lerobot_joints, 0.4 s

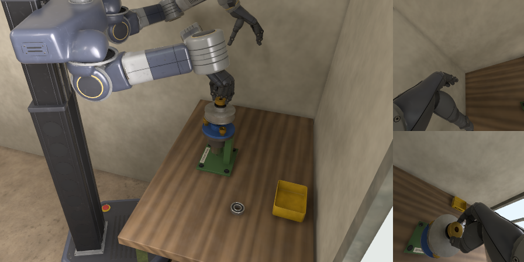R joints 9 106 -99 98 75 -101 125, 459 -37 280, 0 0 -100, 78 -62 0, 19, tips 15 21 124, 15 67 125, 6 44 67, -10 40 59, -21 39 54. L joints 37 95 -63 85 65 -91 43, 582 176 408, 0 0 -100, -100 -1 0, 96, tips 15 12 123, 21 -106 124, 4 -106 125, -13 -107 122, -28 -104 102. Torso joints 581. Base. Camera 248 -970 821, 11 81 -58, 99 -12 2
{"right_j1.pos": 8.7, "right_j2.pos": 106.4, "right_j3.pos": -98.7, "right_j4.pos": 98.2, "right_j5.pos": 75.1, "right_j6.pos": -101.2, "right_j7.pos": 124.9, "right_grip.pos": 20, "right_thumb_x.pos": 15.2, "right_thumb_y.pos": 21.3, "right_thumb_z.pos": 124.4, "right_index_x.pos": 14.7, "right_index_y.pos": 66.9, "right_index_z.pos": 125.2, "right_middle_x.pos": 6.5, "right_middle_y.pos": 43.7, "right_middle_z.pos": 66.7, "right_ring_x.pos": -9.6, "right_ring_y.pos": 39.6, "right_ring_z.pos": 59.4, "right_little_x.pos": -20.8, "right_little_y.pos": 39.2, "right_little_z.pos": 53.7, "left_j1.pos": 37.4, "left_j2.pos": 94.8, "left_j3.pos": -62.5, "left_j4.pos": 85.3, "left_j5.pos": 65.3, "left_j6.pos": -91.4, "left_j7.pos": 42.9, "left_grip.pos": 100, "left_thumb_x.pos": 15.1, "left_thumb_y.pos": 12.0, "left_thumb_z.pos": 123.1, "left_index_x.pos": 21.1, "left_index_y.pos": -105.7, "left_index_z.pos": 124.2, "left_middle_x.pos": 4.0, "left_middle_y.pos": -106.2, "left_middle_z.pos": 125.3, "left_ring_x.pos": -12.5, "left_ring_y.pos": -106.9, "left_ring_z.pos": 121.5, "left_little_x.pos": -28.1, "left_little_y.pos": -104.4, "left_little_z.pos": 102.2, "t1.pos": 581.1, "forward.pos": 0.0, "left.pos": 0.0, "turn_left.pos": 0.0}

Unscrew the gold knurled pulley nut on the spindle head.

{"right_j1.pos": 14.3, "right_j2.pos": 107.0, "right_j3.pos": -97.7, "right_j4.pos": 104.6, "right_j5.pos": 70.4, "right_j6.pos": -93.1, "right_j7.pos": 113.5, "right_grip.pos": 5, "right_thumb_x.pos": 18.2, "right_thumb_y.pos": 55.2, "right_thumb_z.pos": 112.5, "right_index_x.pos": 20.4, "right_index_y.pos": 35.0, "right_index_z.pos": 110.8, "right_middle_x.pos": 6.4, "right_middle_y.pos": 43.7, "right_middle_z.pos": 64.2, "right_ring_x.pos": -9.7, "right_ring_y.pos": 40.2, "right_ring_z.pos": 57.7, "right_little_x.pos": -20.7, "right_little_y.pos": 40.1, "right_little_z.pos": 52.2, "left_j1.pos": 37.4, "left_j2.pos": 94.7, "left_j3.pos": -62.6, "left_j4.pos": 85.3, "left_j5.pos": 65.2, "left_j6.pos": -91.3, "left_j7.pos": 42.9, "left_grip.pos": 100, "left_thumb_x.pos": 15.1, "left_thumb_y.pos": 12.0, "left_thumb_z.pos": 123.1, "left_index_x.pos": 21.1, "left_index_y.pos": -105.6, "left_index_z.pos": 124.2, "left_middle_x.pos": 4.0, "left_middle_y.pos": -106.2, "left_middle_z.pos": 125.3, "left_ring_x.pos": -12.5, "left_ring_y.pos": -106.9, "left_ring_z.pos": 121.5, "left_little_x.pos": -28.1, "left_little_y.pos": -104.4, "left_little_z.pos": 102.2, "t1.pos": 581.8, "forward.pos": 0.1, "left.pos": -0.1, "turn_left.pos": 0.0}
